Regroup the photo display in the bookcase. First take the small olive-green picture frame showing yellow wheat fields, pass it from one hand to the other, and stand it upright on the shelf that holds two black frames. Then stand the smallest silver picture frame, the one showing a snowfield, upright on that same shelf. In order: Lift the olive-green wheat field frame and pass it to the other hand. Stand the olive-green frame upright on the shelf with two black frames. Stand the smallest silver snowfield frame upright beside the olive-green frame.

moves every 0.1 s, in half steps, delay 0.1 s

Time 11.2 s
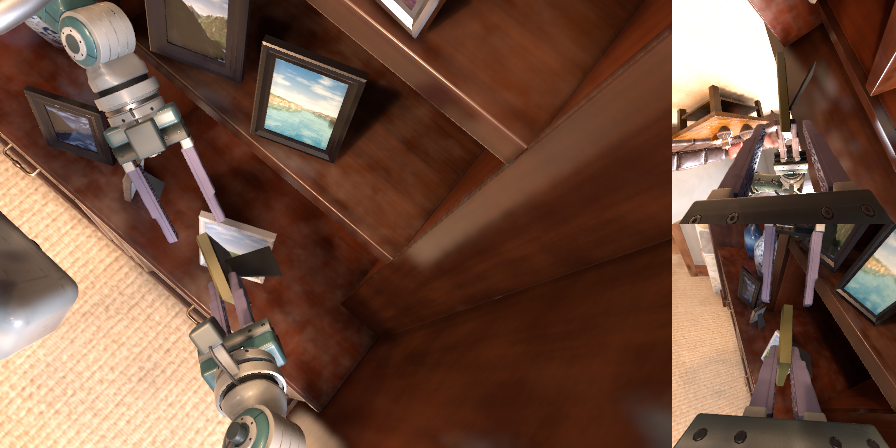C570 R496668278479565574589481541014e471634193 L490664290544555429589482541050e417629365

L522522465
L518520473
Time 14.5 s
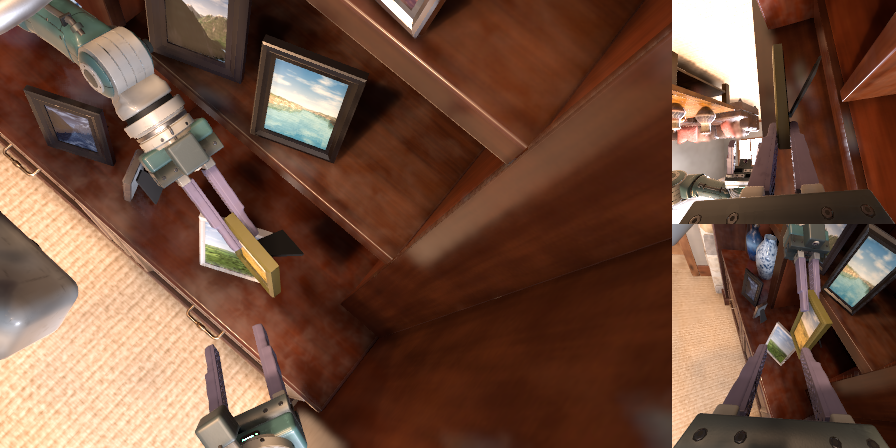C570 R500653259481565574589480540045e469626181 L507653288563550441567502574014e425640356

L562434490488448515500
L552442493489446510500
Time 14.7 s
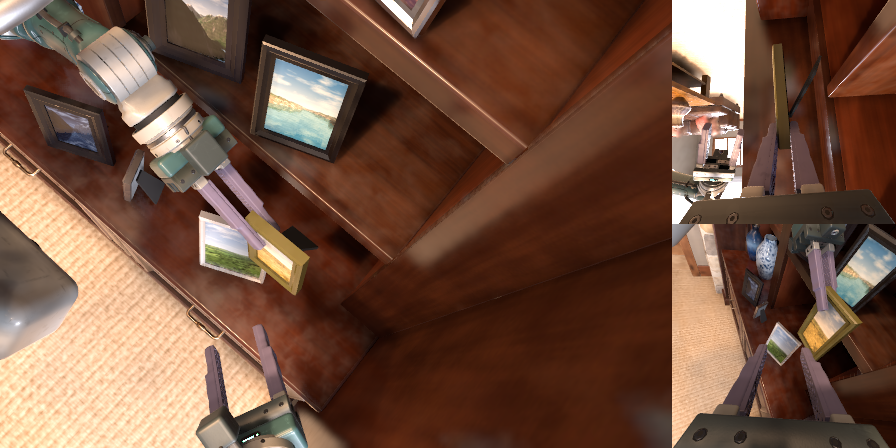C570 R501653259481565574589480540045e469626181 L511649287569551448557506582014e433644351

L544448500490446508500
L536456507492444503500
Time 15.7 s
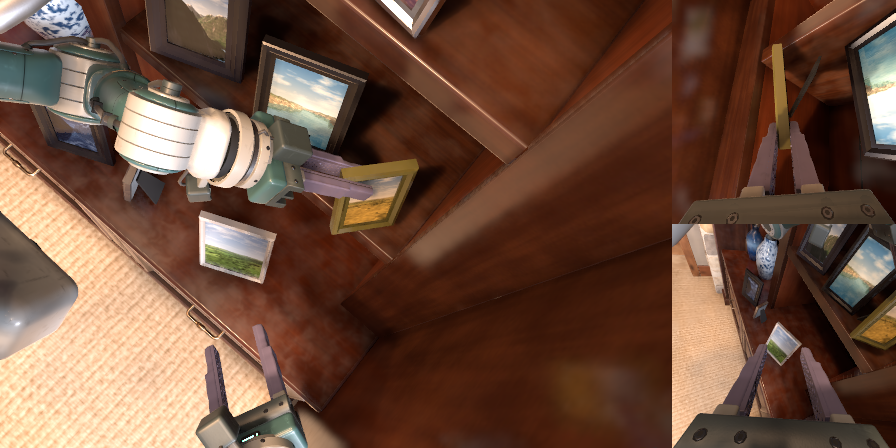C570 R501653259481565574589480540045e469626181 L541637306583554514473518595014e458640327

L590508580496466501500
L584510573496472501500
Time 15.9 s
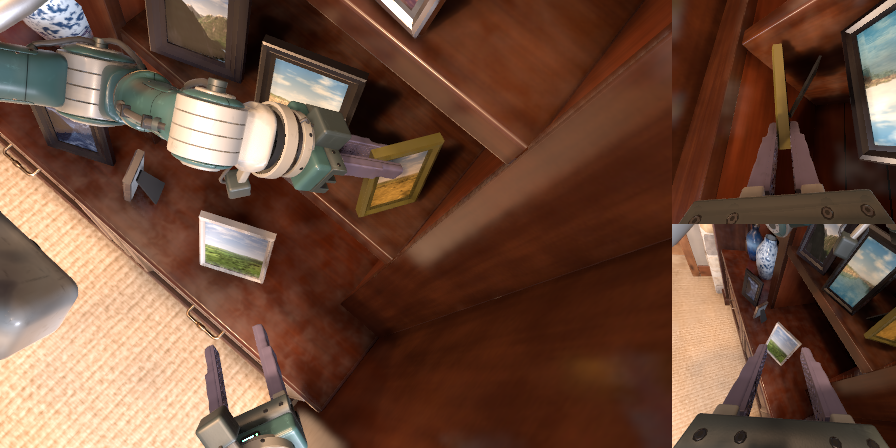C570 R501653259481565574589480540045e469626181 L549638313581555522462519591014e461637325

L572510564496478501500
L557508550498482501500
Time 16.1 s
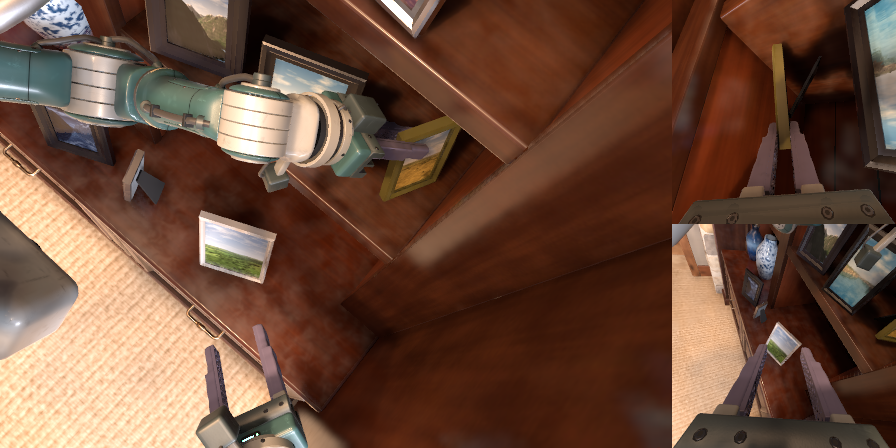C570 R501653259481564574589480540045e469626181 L554638318579555526457519588014e464633323

L544506538498486501500
L527504523
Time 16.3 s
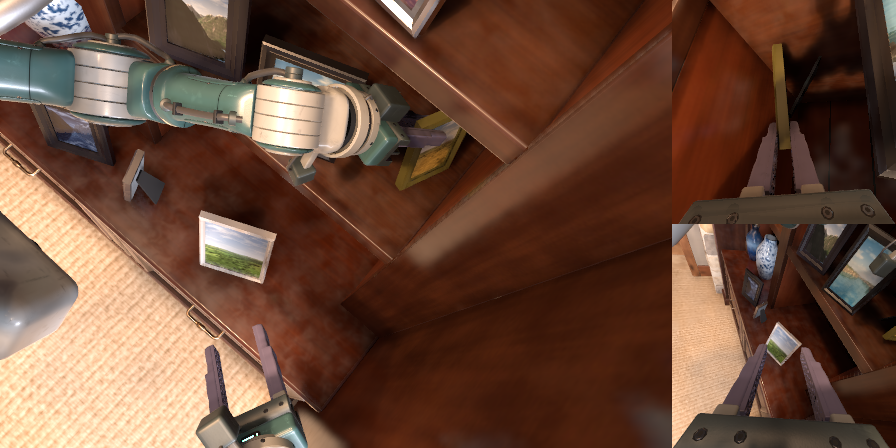C570 R501653259481564574589480540045e469626181 L559639322577556530452519586014e466630322

L512502511500498500500
hold
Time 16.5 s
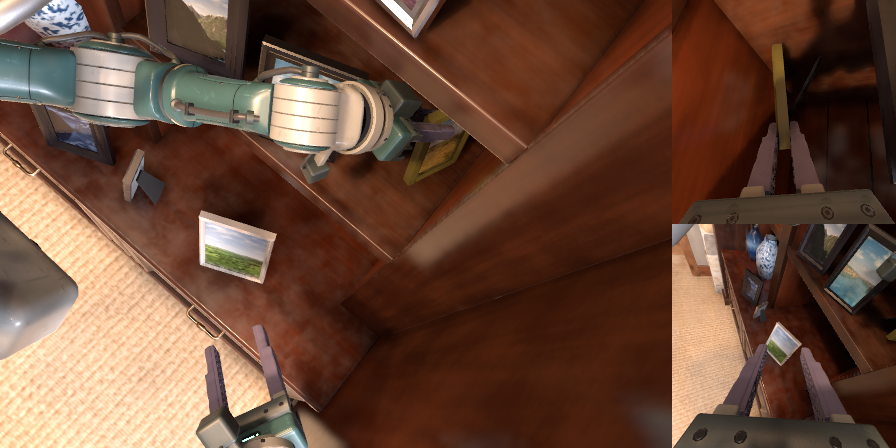C570 R501653259481564574589480540045e469626181 L560639323577556531451520585014e467629321

hold
hold
L500506500
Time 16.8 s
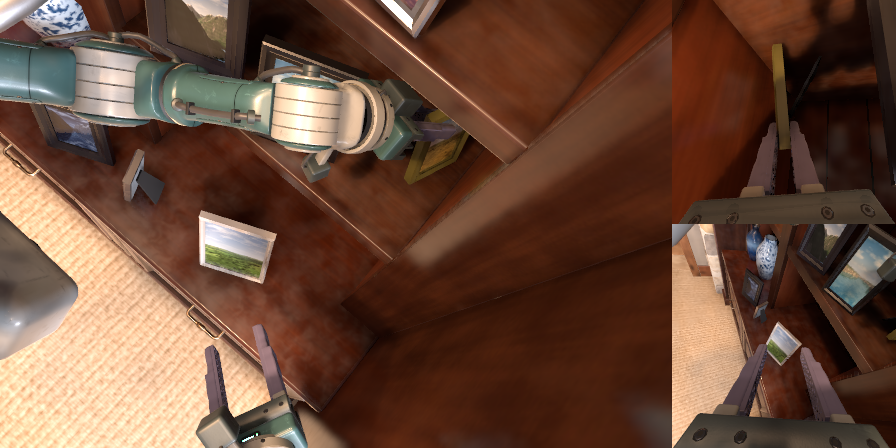C570 R501653259481565574589480540045e469626181 L560639323577556531451519585014e467629321

L500512500
L500516500
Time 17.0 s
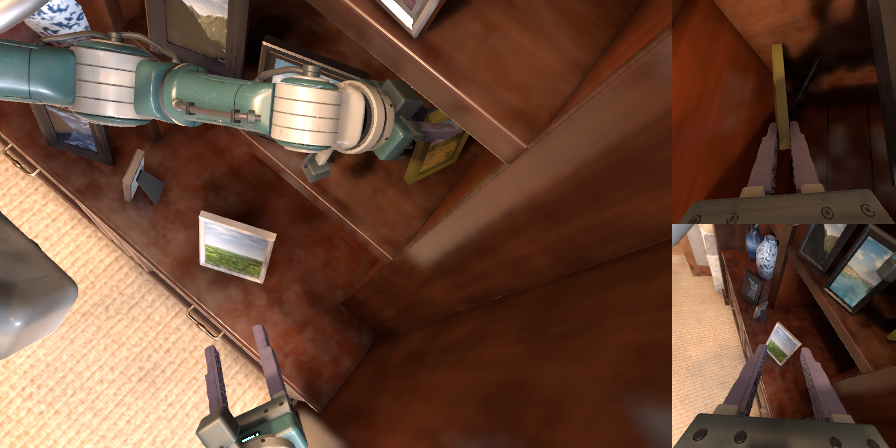C570 R501653259481565574589480540045e469626181 L560641323577556531451519585014e467630322

L501516502
L501516502
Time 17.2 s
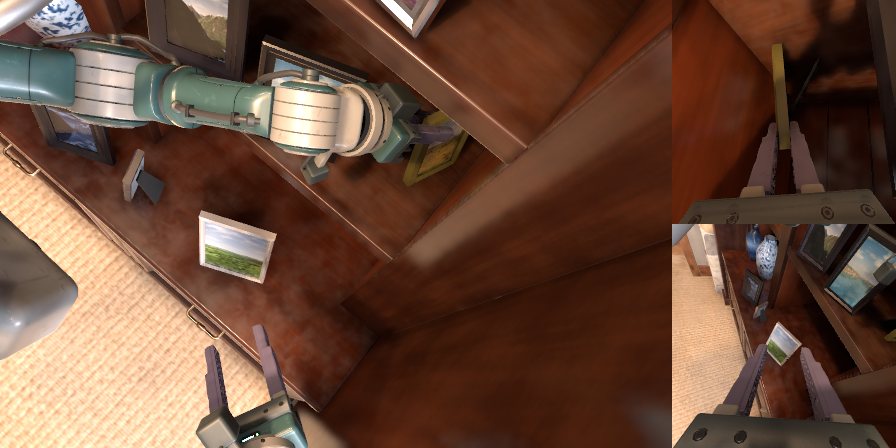C570 R501653259481565574589480540045e469626181 L560642323577556531452520585014e466630322

L501514502500500500523
L500508500
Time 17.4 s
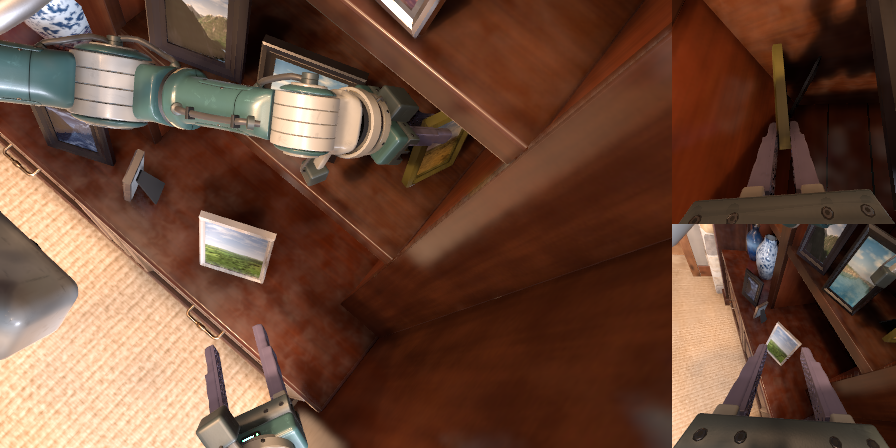C570 R501653259481565574589480540045e469626181 L560644323577556531451519585014e466631322

hold
hold
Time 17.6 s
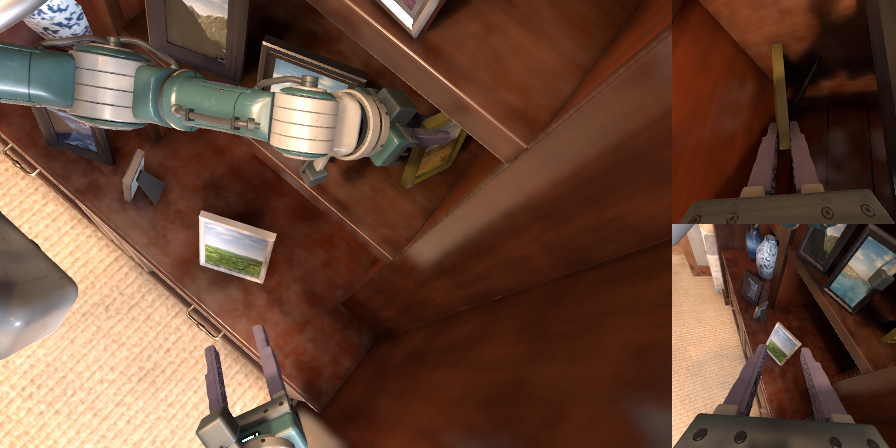C570 R501653259481564574589480540045e469626181 L560644323577556531451519585014e466631322

hold
hold
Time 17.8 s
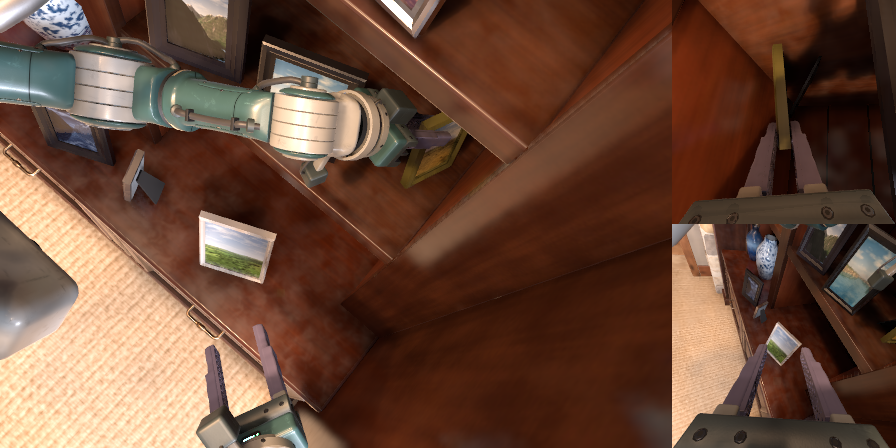C570 R501653259481565574589480540045e469626181 L560644323577556531451519585031e466631322

hold
hold
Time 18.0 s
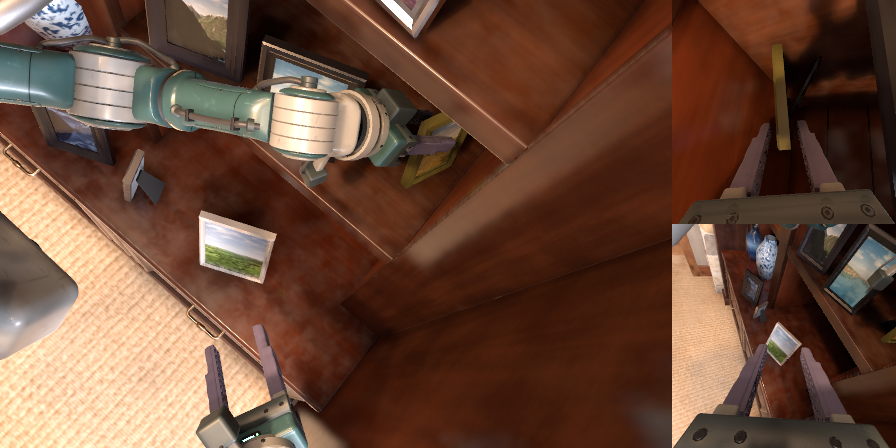C570 R501653259481564574589480540045e469626181 L560644323577556531452520585037e466631322

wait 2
L485490492
L468478487
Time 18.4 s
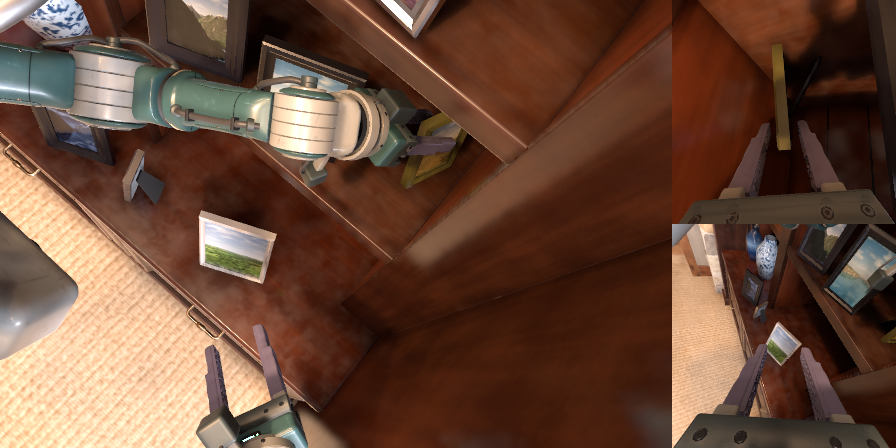C570 R501653259481565574589480540045e469626181 L559643322577556531452520585037e466632322

L455474479
L448486477498500501513
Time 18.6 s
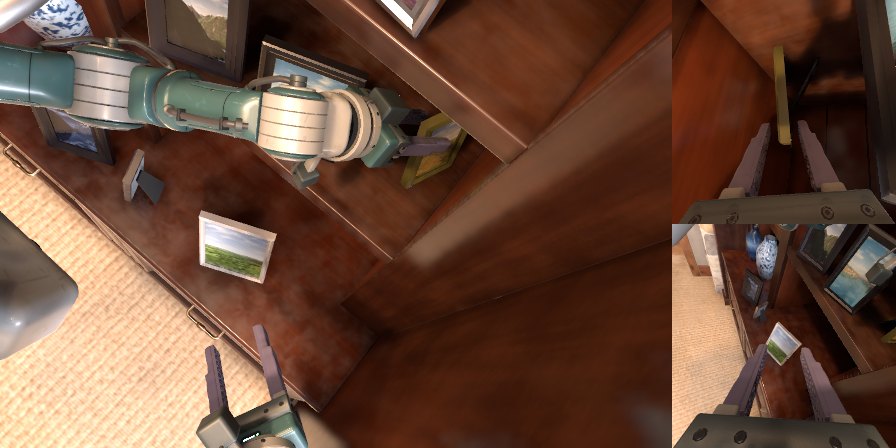C570 R501653259481564574589480540045e469626181 L556641321577556531452520585037e464633323

L435510465e475536508
L421538455494498500500e462552506
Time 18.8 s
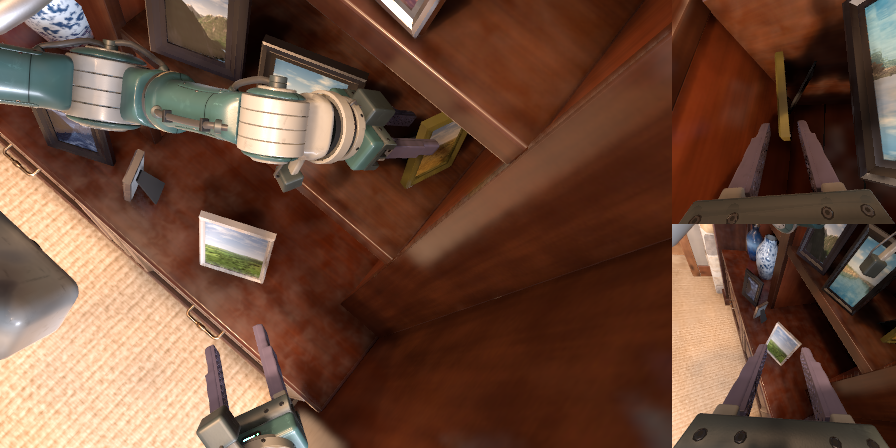C570 R501653259481565574589480540045e469626181 L550641318577556530452520585040e462636323

L413560447491498499500
L411568448491498499500
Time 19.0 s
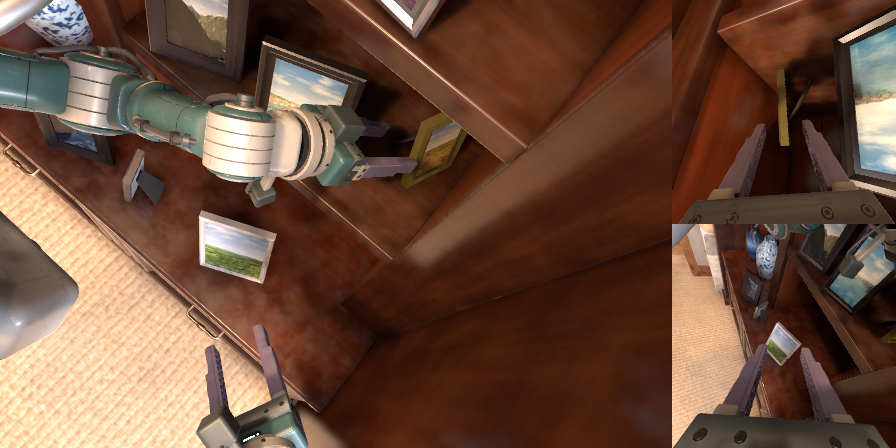C570 R501653259481565574589480540045e469626181 L540647312577556529451524584050e458642324

L409574450492498501500
L409578455492496501500
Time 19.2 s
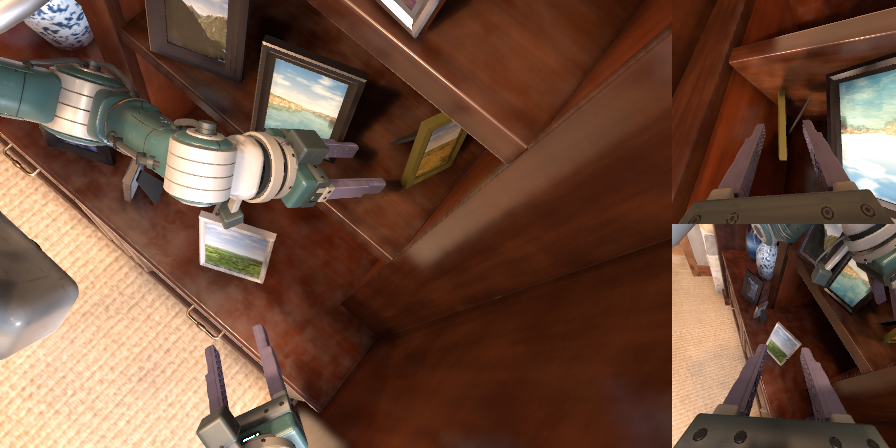C570 R501653259481565574589480540045e469626181 L534652309577557528451525584050e452648323

L408582465492494503500
L410586482495492504500
